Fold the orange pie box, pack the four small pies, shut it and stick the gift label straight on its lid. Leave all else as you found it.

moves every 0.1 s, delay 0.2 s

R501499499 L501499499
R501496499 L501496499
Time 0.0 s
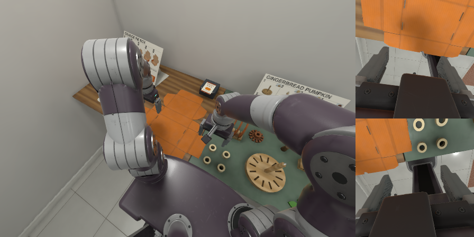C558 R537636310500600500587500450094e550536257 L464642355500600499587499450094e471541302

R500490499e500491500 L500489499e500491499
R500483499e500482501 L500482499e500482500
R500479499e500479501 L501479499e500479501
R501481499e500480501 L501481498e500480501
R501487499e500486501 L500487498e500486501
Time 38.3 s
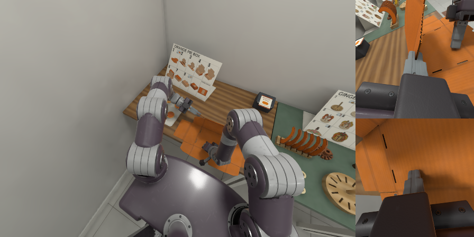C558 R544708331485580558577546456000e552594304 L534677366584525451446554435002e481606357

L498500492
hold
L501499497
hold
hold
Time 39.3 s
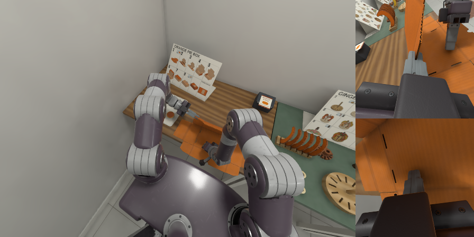C558 R544708331485580558577546456000e552594304 L532676362584525452447556437002e480602356

L509498513487495509500
L509499514487494510500
L509500514488492511500
L509502513489491512500
L508504513490491512500
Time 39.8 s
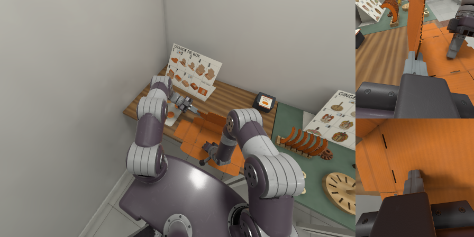C558 R544708331485580558577546456000e552594303 L535675369584522451446532422002e482607357

L509504512491491512500
L508503510492493511500
L506503508494495509540
L505502504498497506540
L503500501500498503540
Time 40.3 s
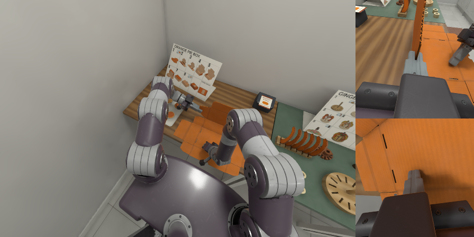C558 R544708331485580558577546455000e552594303 L538677375587525457454508411003e483608358

L503499499501499502540
L501499500501500501540
L500500501500500500519
hold
hold
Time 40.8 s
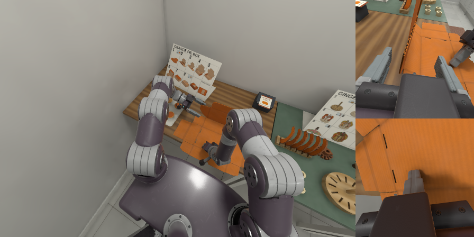C558 R544708331485580558577547456000e551594304 L539677376587528459456505411094e483607358

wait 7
L501499500
hold
hold
hold
L503502500503502502460
L506504501505504503460
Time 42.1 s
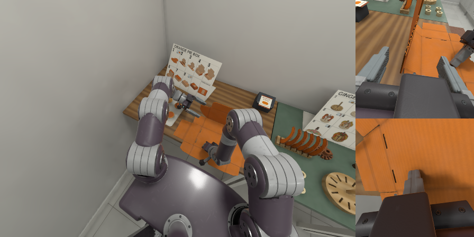C558 R544708331485580558577547456000e551594304 L539677376587528459456505410094e483607358

L510506502507506504460
L512508503508507505487
L511507503507506504500
L508505502506505503500
L504502501
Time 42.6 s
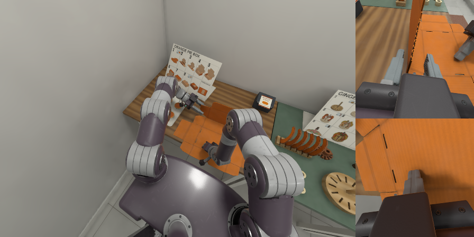C558 R544708331485580558577547456000e551594304 L543680377581537455448511416040e487608358

hold
hold
L500499500500500500460
hold
hold
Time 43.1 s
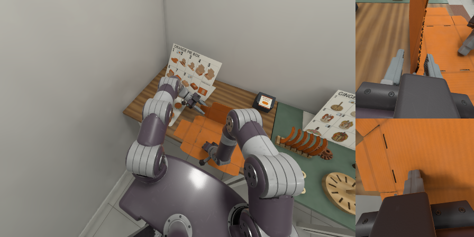C558 R544708331485580558577547456000e551594304 L545682378578542453444514419040e489609358

hold
hold
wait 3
L499496496501499500500
L496492491503499499500
L494489486
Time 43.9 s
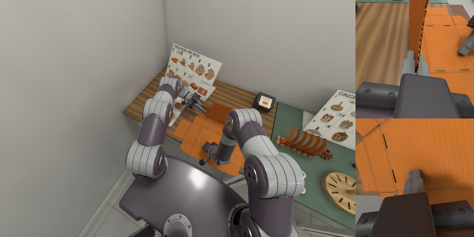C558 R544708331485580558577547456000e551594304 L545682378578542453444514419006e490609358

L492488482501500500500
L491489480
L490491478
L490495477
L490498476
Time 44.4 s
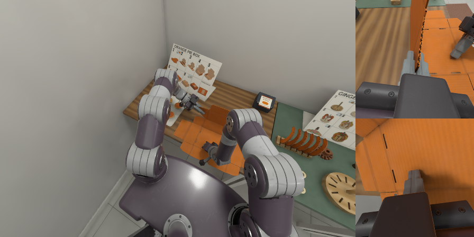C558 R544708331485580558577546456000e552594304 L541676370580542457446519418006e487597355

L490503476498502501500
L490506476
L492509479
L495509486
L498507492
